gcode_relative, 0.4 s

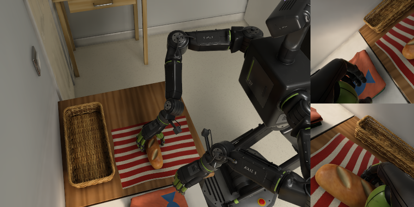R 542 15 24, -1 10 -99, 100 4 -1, 76, tips 15 1 125, 21 92 126, 4 92 126, -13 92 121, -27 94 107. L 472 259 121, -1 0 -100, -100 0 1, 31, tips 15 -24 124, 21 -69 125, 4 -69 125, -12 -70 122, -27 -72 109. Base. Camera 706 713 1156, -16 -63 -76, -97 24 0

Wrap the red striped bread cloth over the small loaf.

T1 G91 G1 X9.2 Y-9.6 Z45.7 A-0.3 B-0.2 C0.0 S76.7
T2 G91 G1 X54.9 Y-39.9 Z-13.6 A0.0 B0.0 C0.0 S30.4
